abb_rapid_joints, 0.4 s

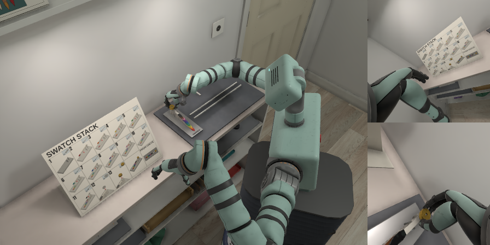R joints 73 53 -48 104 79 -110 106, 600 -178 70, -1 0 -100, 98 -22 -1, 18, tips 11 24 104, 21 55 105, 5 55 105. L joints 26 107 29 114 137 -109 73, 420 357 329, 0 0 -100, -100 0 0, 81, tips 13 10 103, 18 -89 104, 3 -90 105. Torso joints 167. Base. Camera 235 859 1184, 19 -64 -75, -96 -29 0
T_ROB_R: MoveAbsJ [72.6,52.6,-48.3,103.7,79.2,-109.8,105.6], vmax, fine, tool0;
T_ROB_R: g_MoveTo 18.2;
T_ROB_R: Set_thumb [11.3,24.4,103.8];
T_ROB_R: Set_index [20.8,55.5,105.0];
T_ROB_R: Set_middle [5.3,54.8,104.9];
T_ROB_L: MoveAbsJ [26.3,107.2,29.4,113.9,136.6,-108.7,72.5], vmax, fine, tool0;
T_ROB_L: g_MoveTo 80.6;
T_ROB_L: Set_thumb [12.7,10.3,103.3];
T_ROB_L: Set_index [17.8,-89.0,104.3];
T_ROB_L: Set_middle [3.5,-89.5,105.3];
Set_torso [166.6];
Set_base [0.0,0.0,0.0];

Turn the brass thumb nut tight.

T_ROB_R: MoveAbsJ [80.2,47.7,-56.2,98.0,91.2,-131.5,142.7], vmax, fine, tool0;
T_ROB_R: g_MoveTo 20.9;
T_ROB_R: Set_thumb [11.1,22.7,103.9];
T_ROB_R: Set_index [20.5,57.2,104.9];
T_ROB_R: Set_middle [5.3,57.3,105.4];
Set_base [0.0,-0.1,0.0];
